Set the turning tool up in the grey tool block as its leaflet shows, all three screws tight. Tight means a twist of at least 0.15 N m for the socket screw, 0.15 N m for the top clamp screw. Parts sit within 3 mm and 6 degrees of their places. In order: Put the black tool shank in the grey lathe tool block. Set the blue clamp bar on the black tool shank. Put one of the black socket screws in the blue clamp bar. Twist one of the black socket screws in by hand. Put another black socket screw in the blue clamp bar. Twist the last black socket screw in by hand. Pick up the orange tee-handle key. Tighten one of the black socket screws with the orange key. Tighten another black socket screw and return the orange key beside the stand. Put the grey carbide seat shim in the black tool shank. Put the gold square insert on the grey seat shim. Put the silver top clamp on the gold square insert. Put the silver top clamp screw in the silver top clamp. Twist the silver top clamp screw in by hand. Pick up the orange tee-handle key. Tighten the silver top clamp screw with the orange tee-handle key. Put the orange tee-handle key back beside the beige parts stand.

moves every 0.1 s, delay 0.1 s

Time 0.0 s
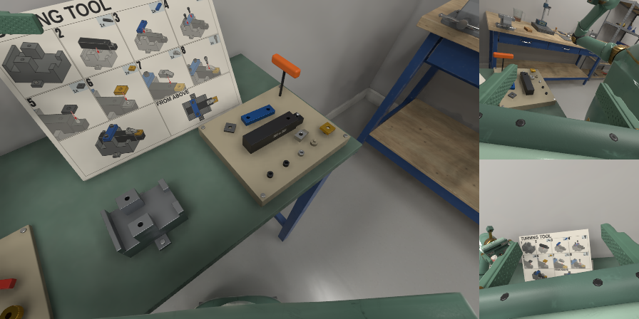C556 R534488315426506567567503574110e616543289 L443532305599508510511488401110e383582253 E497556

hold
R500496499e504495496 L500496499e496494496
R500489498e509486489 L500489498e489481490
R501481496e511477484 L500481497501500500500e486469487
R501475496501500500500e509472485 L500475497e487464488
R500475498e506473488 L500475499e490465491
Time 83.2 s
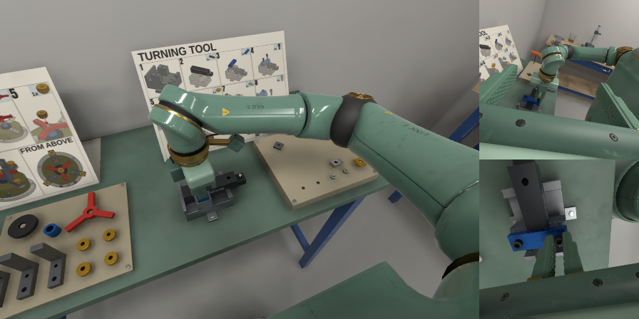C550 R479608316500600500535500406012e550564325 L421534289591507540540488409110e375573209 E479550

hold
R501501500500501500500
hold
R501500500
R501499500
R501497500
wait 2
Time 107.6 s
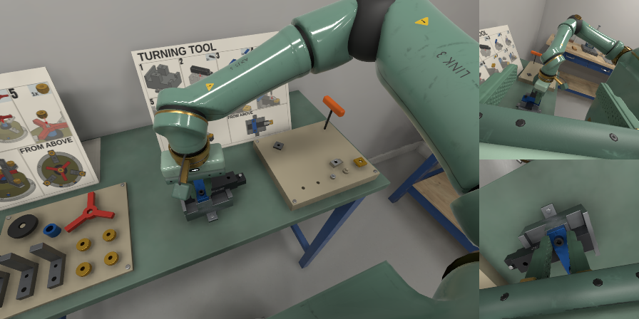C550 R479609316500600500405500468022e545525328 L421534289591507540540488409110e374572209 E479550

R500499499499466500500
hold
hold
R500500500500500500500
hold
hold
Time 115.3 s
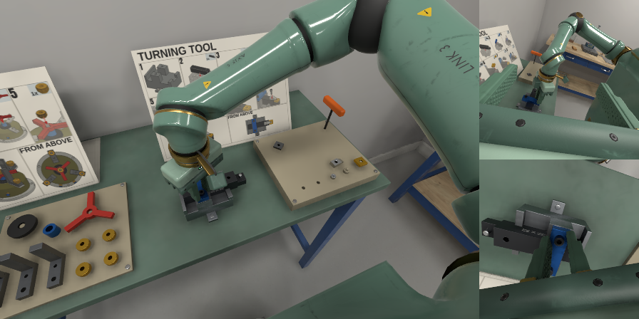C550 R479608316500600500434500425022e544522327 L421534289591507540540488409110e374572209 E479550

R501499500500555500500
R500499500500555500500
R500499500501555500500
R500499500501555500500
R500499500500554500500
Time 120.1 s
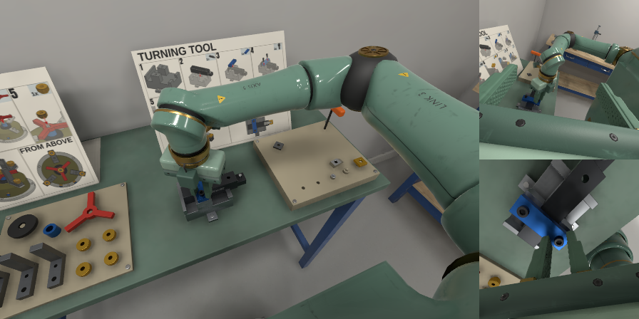C550 R479609316500600500598500480022e550547329 L421534289591507540540488409110e374572209 E479550

R501500499500543500500
R500500500500544500500
R500500500500543500500
R500500500501543500500
R500500500501543500500
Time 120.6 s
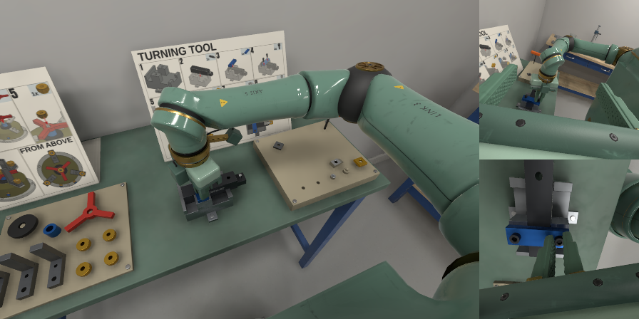C550 R479609316500600500557500418012e551553329 L421534289591507540540488409110e374572209 E479550

R500500500500541500500
R500500500500526500500
hold
hold
R500500500500501501500
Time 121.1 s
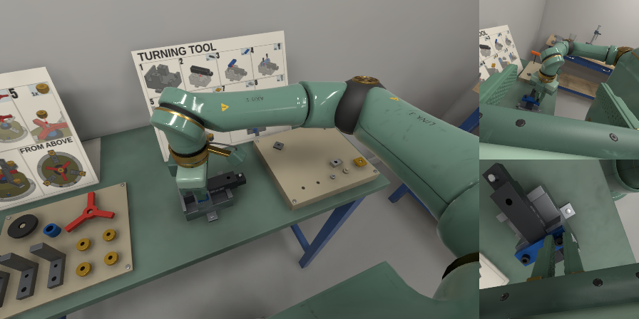C550 R479609316501600500506500400012e551557328 L421534289591507540540488409110e374572209 E479550

hold
hold
R500500500500500500510
R500500500500500500509
hold
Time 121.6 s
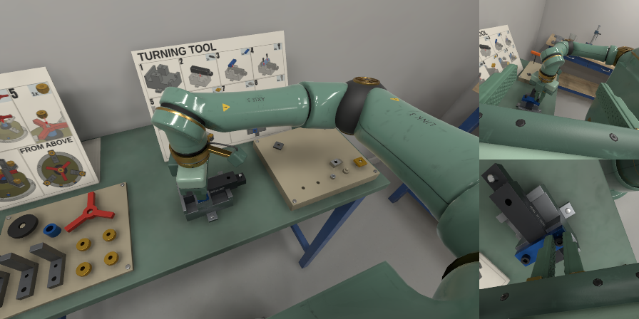C550 R479609316500600500505500400014e551558328 L421534289591507540540488409110e374572209 E479550

hold
R500499500
R500495500
R500490500
R503482501500498500500
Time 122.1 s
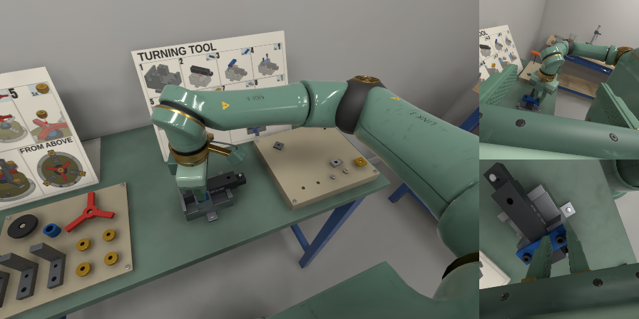C550 R479607316500600500505500400021e551557328 L421534289591507540540488409110e374572209 E479550

R507475505500496500500
R515469511500492500500
R522468516500488500500
R527477520500484500500
R529490521500482499500
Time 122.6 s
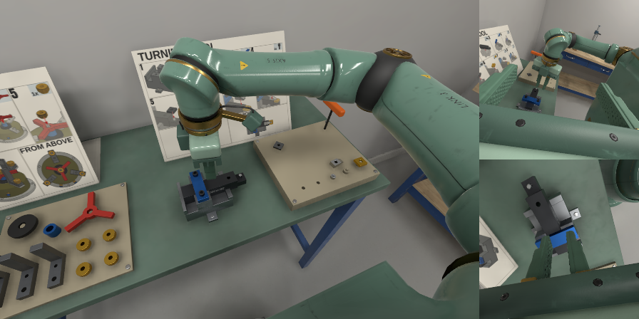C550 R486593322499600500520500402021e557547330 L421534289591507540540488409110e374572209 E479550

R530497522500482499500
R530498523500482500500
R531499524500481500500
R531499523500482500503
R530499523500482500500
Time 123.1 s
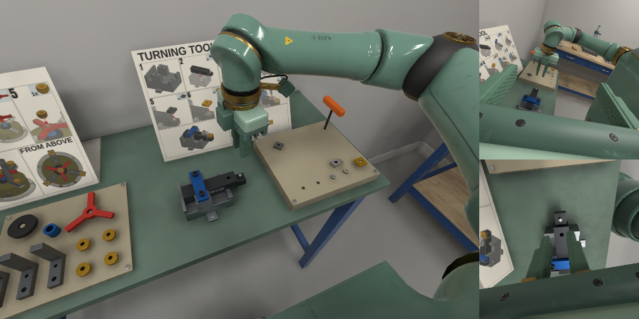C550 R503591335500600500553500415021e574541328 L421534289591507540540488409110e374572209 E479550

R530500523500482500503
R531499524500481500500
R531499524500481499500
R531499523500482500500
R531500523500482500500
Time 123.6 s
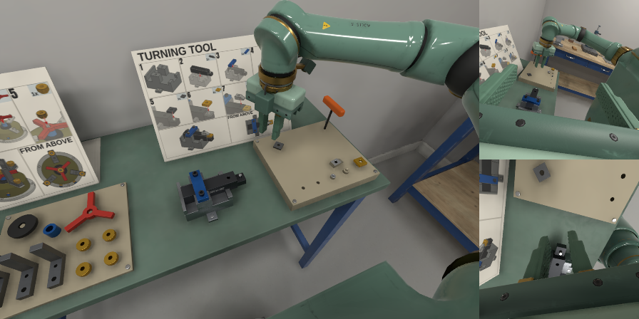C550 R519591348500600500579500438025e587538324 L421534289591507540540488409110e374572209 E479550

R531500523501481500500
R530500523501481500504
R530499523500482500500
R530499524500482500500
R530500524501481500500
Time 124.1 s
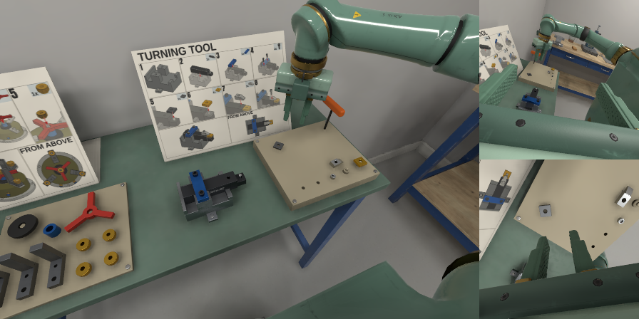C550 R534591360500600500594500466029e596536320 L421534289591507540540488409110e374572209 E479550

R531501523501481499500
R531500523500482500500
R531499524500482500504
R530500523501481500500
R530501523501481500500
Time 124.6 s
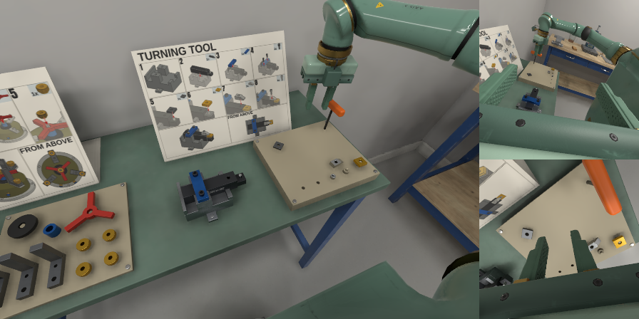C550 R553592374500600499600500503033e599534318 L421534289591507540540488409110e374572209 E479550

R530502523501482500500
R528503522500483500503
R523504517500486499500
R515504512501491499500
R508502506501495500500
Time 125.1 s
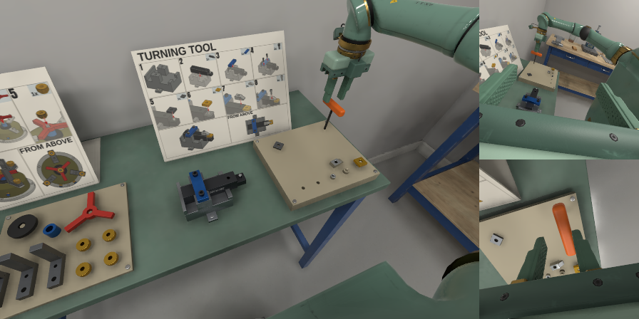C550 R567593385500600499594500533036e597534319 L421534289591507540540488409110e374572209 E479550

hold
hold
hold
R499509501
R498519502500499500500
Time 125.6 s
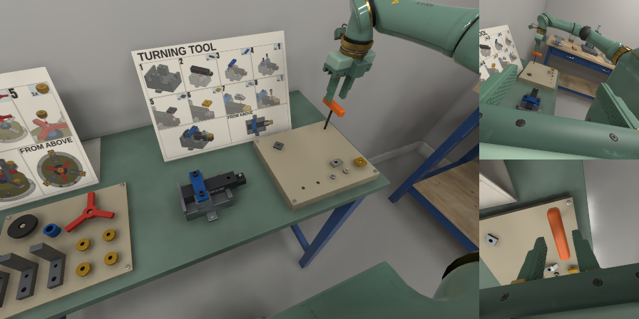C550 R568594386500600500593500536036e597534319 L421534289591507540540488409110e374572209 E479550

R499524501
R500525500
R500523499
R500519499
R500511500
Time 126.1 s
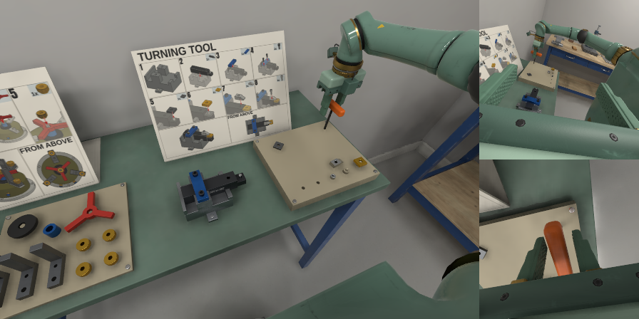C550 R568607387500600500593500537036e595540320 L421534289591507540540488409110e374572209 E479550

hold
hold
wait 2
R500499500500500500464
hold
hold
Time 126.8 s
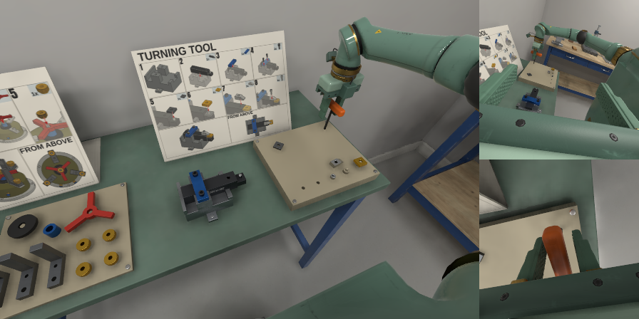C550 R568609387500600500593500537035e595541320 L421534289591507540540488409110e374572209 E479550

hold
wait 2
R500498499
R500491499
R500482500
R500475500
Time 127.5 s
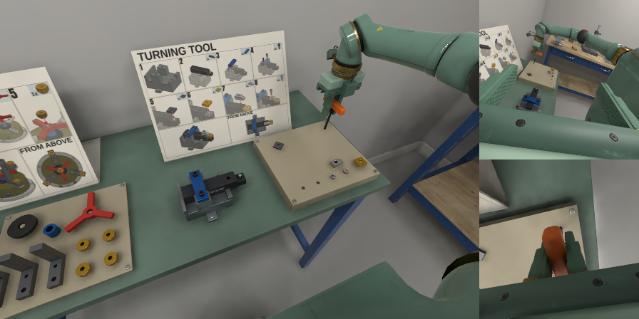C550 R568606387500600500593500537018e595541320 L421534289591507540540488409110e374572209 E479550

R500472499
R500475499
R501481499
R500489500
R500496500
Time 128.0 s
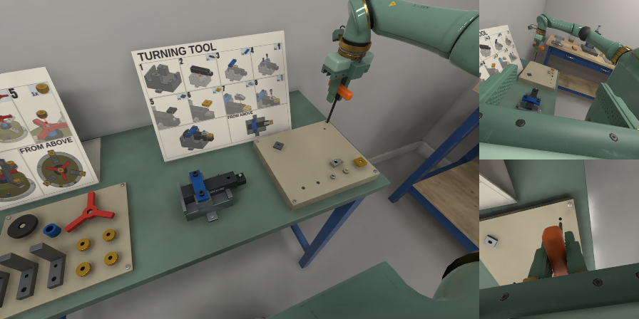C550 R568594387500600500593500537018e596535320 L421534289591507540540488409110e374572209 E479550

hold
hold
R494490496500496500500
R487481491500491500500
R479476486500484500500
R473478482500478500500
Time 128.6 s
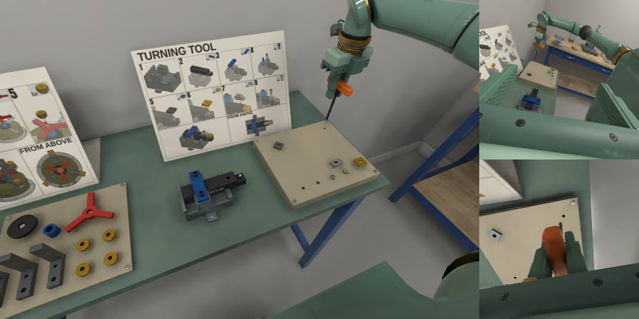C550 R565590385500600500590500543018e597533319 L421534289591507540540488409110e374572209 E479550

R467485479500474500500
R464492477499472500500
R463497477499471500500
R462499477499470501500
R462499476499471501500
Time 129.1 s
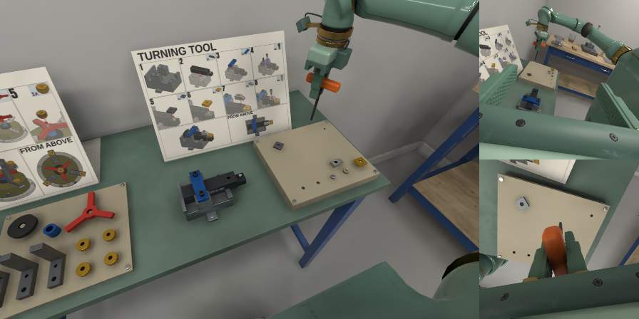C550 R547583374501600500560499580018e596529319 L421534289591507540540488409110e374572209 E479550

R462499476500471501500
R462499476500471500500
R463499476499471500500
R463499476499471501500
R463499477499471501500
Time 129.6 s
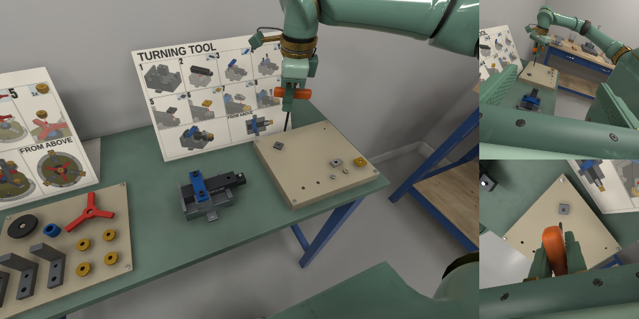C550 R527583361501600500508500600018e589527323 L421534289591507540540488409110e374572209 E479550

R463500476500471500500
R463500476500471500500
R463499476500470500500
R463499477499471501500
R462500477499471501500
